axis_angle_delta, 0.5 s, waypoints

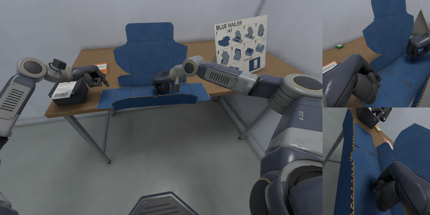R 607 -71 815, 23 9 -97, 49 85 19, 0, tips 21 44 81, 17 48 124, 6 44 74, -10 40 66, -22 39 60. L 600 171 887, -4 -56 -83, -89 40 -23, 0, tips 21 -44 81, 18 -48 125, 6 -43 75, -10 -40 66, -22 -39 60. Base. Head -8 48. Camera 108 -12 1239, 67 -10 -74, -14 -99 0

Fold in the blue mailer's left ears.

right position: -0.1 0.1 -1.5; rotation: -0.60 0.79 0.12 1.1; thumb: 0.0 0.0 0.0; index: -0.2 1.5 0.3; middle: 0.0 0.0 0.0; ring: 0.0 0.0 0.0; little: 0.0 0.0 0.0
left position: 9.9 -0.8 -4.5; rotation: -0.49 0.85 -0.22 6.5; thumb: 0.0 -0.1 0.0; index: -0.1 -0.1 0.0; middle: 0.0 0.0 0.0; ring: 0.0 0.0 0.1; little: 0.1 0.0 0.0
base: 0.0 0.0 0.0
head: 0.1 0.0
